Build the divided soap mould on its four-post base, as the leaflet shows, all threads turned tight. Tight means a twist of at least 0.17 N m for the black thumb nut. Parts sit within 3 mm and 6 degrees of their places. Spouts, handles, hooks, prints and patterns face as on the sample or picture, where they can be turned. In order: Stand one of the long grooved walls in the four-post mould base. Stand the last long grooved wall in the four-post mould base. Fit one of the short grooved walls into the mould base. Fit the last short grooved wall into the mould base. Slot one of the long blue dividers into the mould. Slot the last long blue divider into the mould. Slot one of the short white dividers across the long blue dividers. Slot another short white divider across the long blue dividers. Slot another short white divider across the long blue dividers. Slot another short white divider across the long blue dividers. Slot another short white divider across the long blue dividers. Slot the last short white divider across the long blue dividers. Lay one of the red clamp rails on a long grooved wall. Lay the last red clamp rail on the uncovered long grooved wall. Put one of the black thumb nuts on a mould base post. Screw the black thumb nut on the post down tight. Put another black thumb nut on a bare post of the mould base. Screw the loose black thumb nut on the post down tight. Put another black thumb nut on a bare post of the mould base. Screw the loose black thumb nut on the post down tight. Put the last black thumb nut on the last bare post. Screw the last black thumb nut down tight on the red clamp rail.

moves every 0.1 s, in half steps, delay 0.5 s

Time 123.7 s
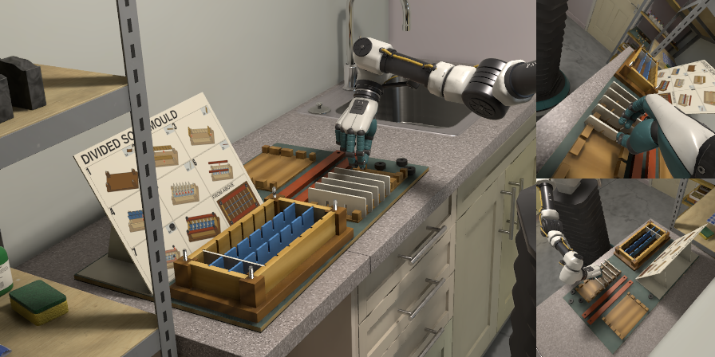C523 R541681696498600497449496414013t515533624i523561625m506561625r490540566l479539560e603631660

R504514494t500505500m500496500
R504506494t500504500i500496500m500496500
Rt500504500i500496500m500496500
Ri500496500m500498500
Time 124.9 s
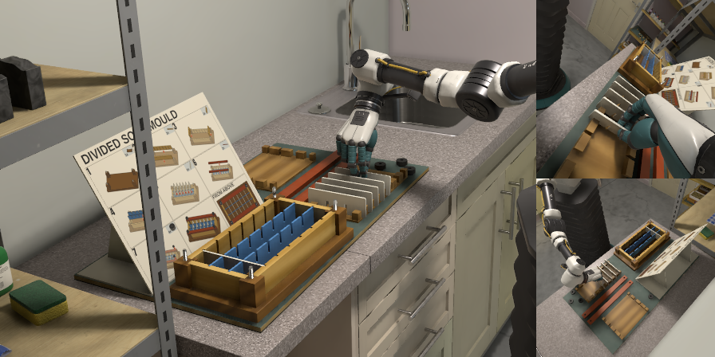C523 R541688696498600497449496414001t515539625i524555625m506555625r490540566l479539559e600632659

R466426449r500500497l500500498
R453430429
R448440418
R445454413500502500500t501515494r499501498l500501498
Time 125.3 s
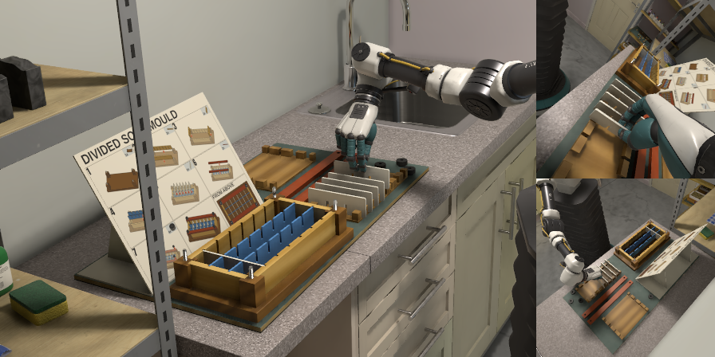C523 R541683696498600497449496414000t515541624i523555625m506554625r490540561l479539555e602632660

R446464410
R445474408498502501500
R444478405498502501500r500501499l500501499
R441486404
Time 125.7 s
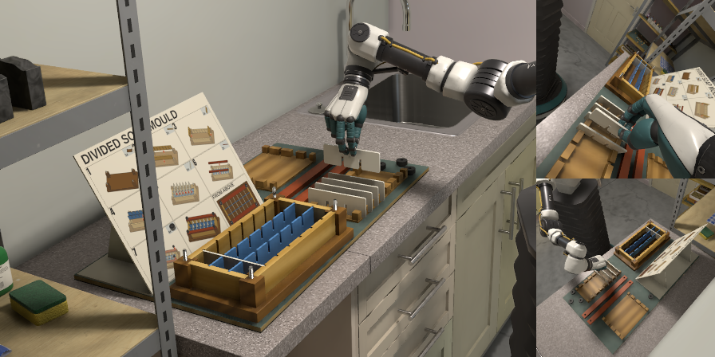C523 R535670688498600497450496414000t515541624i523555625m506554625r491540559l479540553e604632660

R442492406501502502500
R440502406r500502499
R441508408500502500500
R445516417500502500500
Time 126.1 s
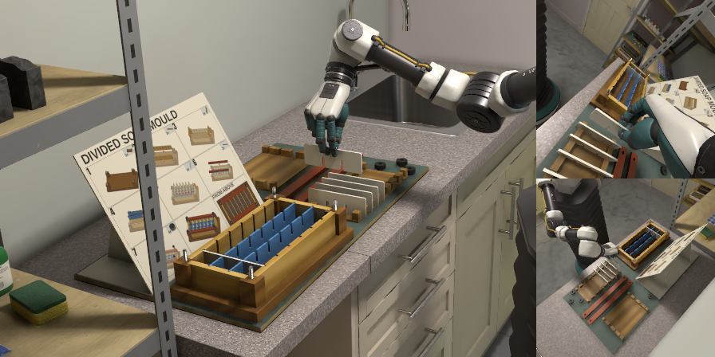C523 R523663670498600497449497414000t515541624i523555625m506554625r490541557l479541551e599637656

R453522431
R469524455
R486524478
R499518494
